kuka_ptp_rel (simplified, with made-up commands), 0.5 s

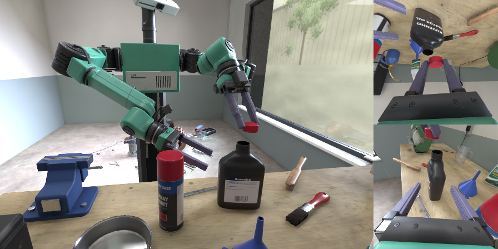R joints 91 20 -120 90 129 10 146, 565 113 131, 43 82 -37, 88 -47 -1, 80. L joints 70 52 -70 112 45 -85 69, 589 218 234, 59 14 -80, -23 97 0, 39. Torso joints 824. Camera 1037 -51 375, -93 22 -28, 22 97 1

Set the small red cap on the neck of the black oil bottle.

R: PTP_REL {A1 -3.90, A2 -4.53, A3 2.61, A4 -6.97, A5 -2.03, A6 -1.82, A7 0.91}
L: PTP_REL {A1 -0.02, A2 0.04, A3 0.01, A4 -0.06, A5 0.03, A6 0.08, A7 -0.06}
L: GRIP(0.0)
